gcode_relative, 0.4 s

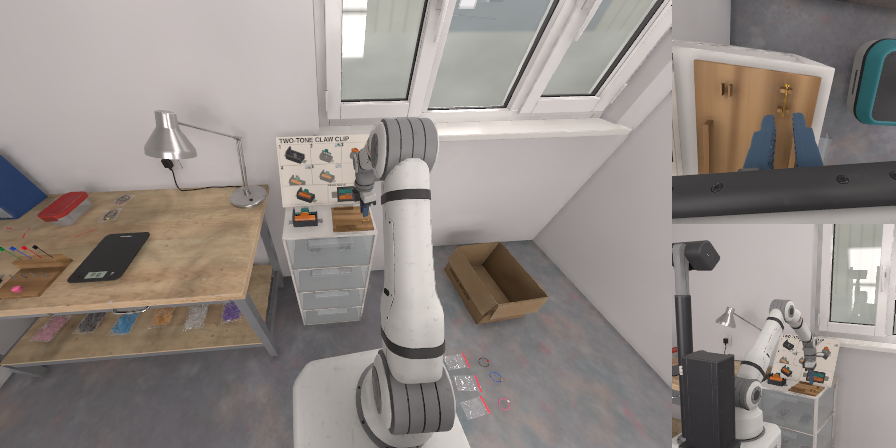R 655 -83 952, 1 -8 -100, -99 -14 0, 16. Camera 5 137 1551, 70 -11 -70, -16 -99 0

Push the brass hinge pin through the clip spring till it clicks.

G91 G1 X-2.9 Y-30.8 Z-4.1 A3.5 B0.7 C-10.3 S16.0
